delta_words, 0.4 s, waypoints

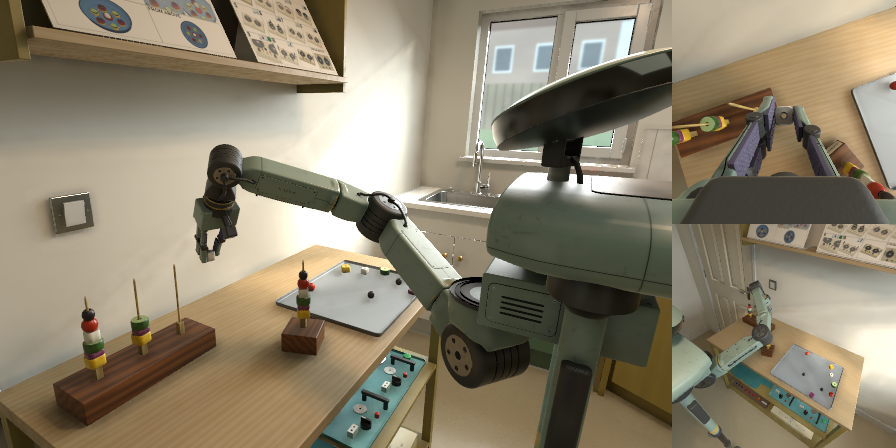R -299 319 909, -31 87 39, 78 0 63, 23. Base. Camera 574, 0 27 96, 100 -1 0

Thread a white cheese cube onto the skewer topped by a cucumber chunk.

R left 72 up 25 near 72 ccw 12 close 3
